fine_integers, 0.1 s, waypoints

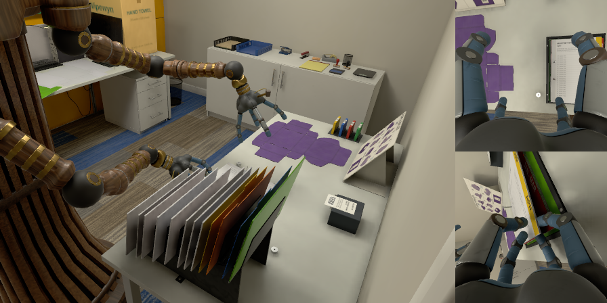R 560 381 52, 81 37 -46, -59 42 -69, 28, tips 0 -23 179, 28 0 178, 0 24 178, -24 0 178. L 721 608 239, 54 0 -84, 44 -86 28, 195, tips 0 110 179, 110 0 179, 0 -110 179, -110 0 179. Base. Camera 988 -654 896, -27 81 -53, 93 35 6
56021,38138,5220,-12637,16259,-2845,2752,0,-2337,17852,2801,29,17835,18,2375,17828,-2419,-8,17837,72057,60796,23869,27738,7740,8104,19540,0,10954,17892,10978,0,17881,-1,-10980,17881,-10978,0,17882,0,0,0

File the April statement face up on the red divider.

53915,35211,5220,-12769,16368,-2700,2770,0,-2311,17839,2864,-153,17837,-3,2406,17811,-2362,13,17841,70887,58221,23869,27776,7701,8065,19540,0,10979,17881,10986,0,17877,-1,-10987,17877,-10987,0,17877,36,56,3
